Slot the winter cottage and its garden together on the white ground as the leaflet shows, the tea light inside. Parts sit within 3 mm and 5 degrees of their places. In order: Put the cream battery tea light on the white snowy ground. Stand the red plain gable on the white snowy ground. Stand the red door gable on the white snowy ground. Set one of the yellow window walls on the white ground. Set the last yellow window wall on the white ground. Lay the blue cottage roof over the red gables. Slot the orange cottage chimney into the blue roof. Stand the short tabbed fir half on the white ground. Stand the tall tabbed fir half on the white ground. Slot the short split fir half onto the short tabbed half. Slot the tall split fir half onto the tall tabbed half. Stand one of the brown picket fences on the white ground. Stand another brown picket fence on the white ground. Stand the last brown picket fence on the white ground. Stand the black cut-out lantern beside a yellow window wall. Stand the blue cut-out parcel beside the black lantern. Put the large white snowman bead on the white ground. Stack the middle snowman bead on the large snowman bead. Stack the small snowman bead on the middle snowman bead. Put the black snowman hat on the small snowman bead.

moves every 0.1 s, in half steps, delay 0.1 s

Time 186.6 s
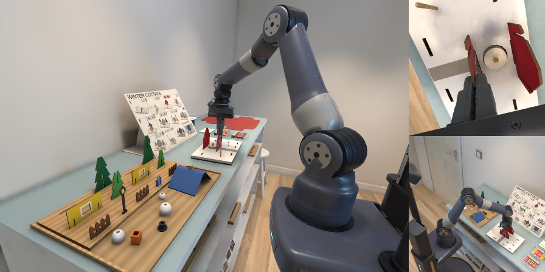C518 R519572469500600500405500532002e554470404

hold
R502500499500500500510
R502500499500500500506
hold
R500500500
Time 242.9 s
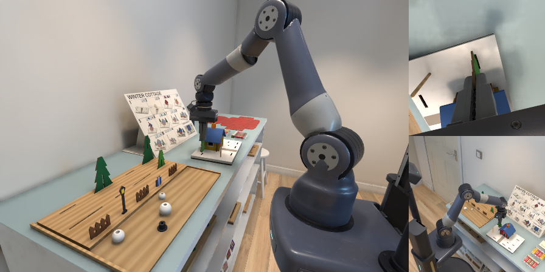C518 R500573451500600500406501533003e546469397

hold
hold
R500500497
R499500496
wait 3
R502504499
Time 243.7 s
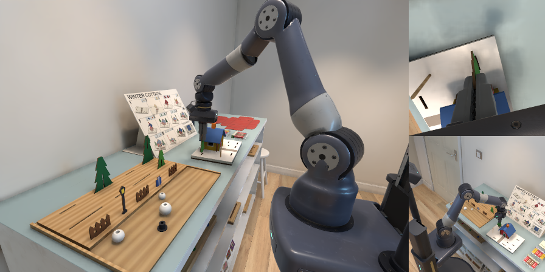C518 R499573451500600500406501533003e546469397

R502510499
R502512499
R502512499
R502514499
R502514499
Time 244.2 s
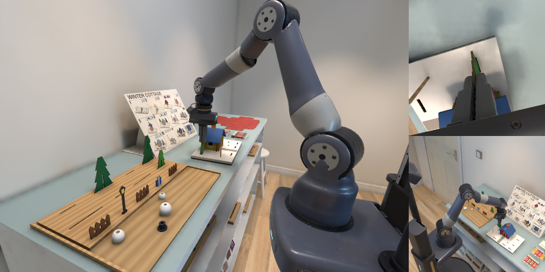C518 R499576451500600500406501533003e545470397

R502508499
hold
hold
R500500500500500500510
R500500500500500500506
hold
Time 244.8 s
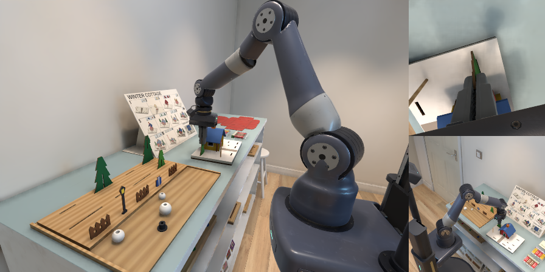C518 R499577451500600500406500533007e545470398

hold
R502488499
R502468499
R499446498
R491434495
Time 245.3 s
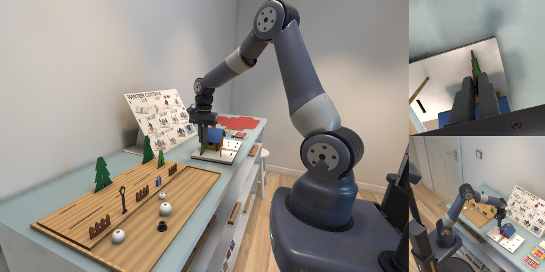C518 R499574451500600500406500533007e545469397

R468434485500500500515
R438448473500502500500
R416462464500504500500
R407472459
R403478457498504501500
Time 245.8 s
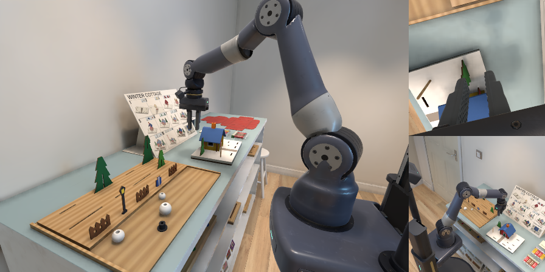C518 R487559446500600500406500535022e543468392

R401484458
R404492458500504500500
R407496459500504500500
R415500463
R427504468500502500500
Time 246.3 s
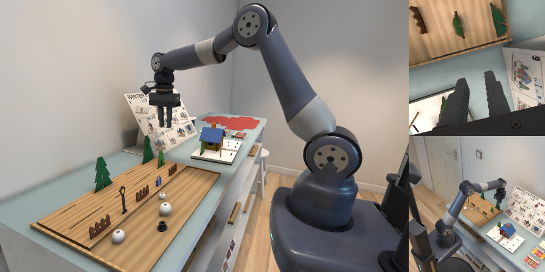C518 R460556435501600500407501538022e529476391

R445508475
R461514482498502501500
R479512489
R492506496
R499498498501500502500
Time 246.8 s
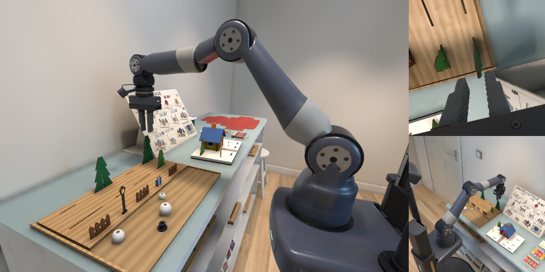C518 R446558429502600499408502539022e518484391

hold
hold
R504522502
R506544501
R504546499
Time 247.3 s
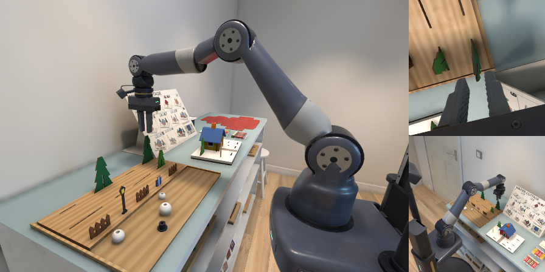C518 R445559429501600500408501539022e518484391

R502538499
R502526499
R503516500
R503508500
hold
